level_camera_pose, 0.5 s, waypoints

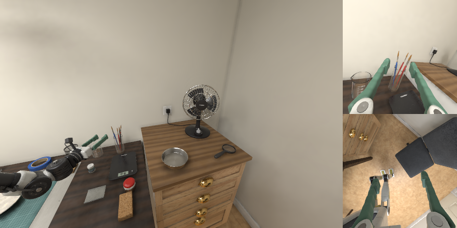R 452 234 -18, 0 100 0, 90 0 -44, 124. L -463 428 632, 18 -2 98, 97 -14 -18, 60. Camera 1407, 0 38 92, 100 0 0
R613558245500600500590500456124 L384607408518498598597486482060

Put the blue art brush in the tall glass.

done
